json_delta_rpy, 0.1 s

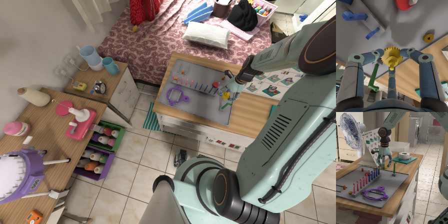R 478 -43 72, 0 0 -100, 22 -98 0, 43, tips 0 -29 146, 25 14 146, -26 15 146. Base. Camera 27 225 704, 35 10 -93, 26 -96 0

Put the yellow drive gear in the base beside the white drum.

{"arm": {"position": {"x": -2.7, "y": -15.0, "z": 10.1}, "rotation": {"roll": 0.0, "pitch": -0.1, "yaw": -2.8}, "grip": 0.20}}
